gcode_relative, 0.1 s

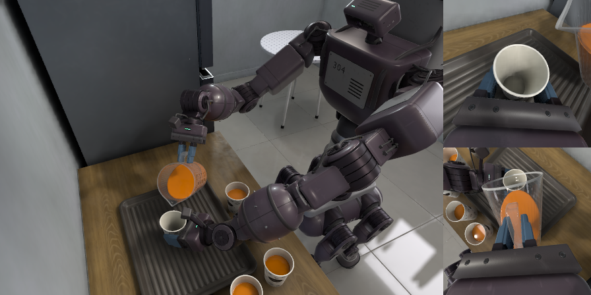R 755 24 198, 41 54 -74, 81 -59 1, 17. L 839 148 54, 66 -67 -35, -71 -70 0, 62. Camera 916 635 777, -32 -69 -65, -91 41 0

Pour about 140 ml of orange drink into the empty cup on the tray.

T1 G91 G1 X0.2 Y1.3 Z-1.9 A-1.4 B1.1 C0.1 S0.0
T2 G91 G1 X0.0 Y-0.2 Z-1.0 A0.0 B0.0 C0.0 S61.6
